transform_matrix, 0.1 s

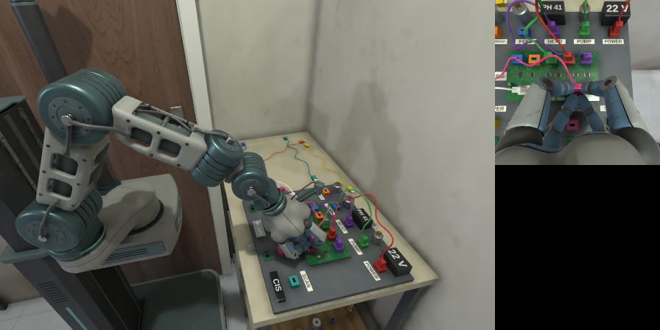R 497 -217 52, 52 0 -86, -61 -71 -36, 11, tips 0 -20 156, 20 0 156, 0 11 151, -9 0 151. Base. Camera 295 -598 562, 14 82 -56, 98 -20 -5
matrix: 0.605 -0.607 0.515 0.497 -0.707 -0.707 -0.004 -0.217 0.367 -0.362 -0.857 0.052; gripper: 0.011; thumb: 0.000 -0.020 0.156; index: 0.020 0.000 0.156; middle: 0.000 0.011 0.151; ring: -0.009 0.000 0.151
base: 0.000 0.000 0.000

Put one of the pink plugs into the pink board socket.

matrix: 0.602 -0.617 0.508 0.494 -0.712 -0.702 -0.009 -0.216 0.362 -0.356 -0.862 0.050; gripper: 0.000; thumb: 0.000 -0.007 0.150; index: -0.001 -0.002 0.145; middle: 0.000 0.001 0.146; ring: -0.001 0.000 0.146
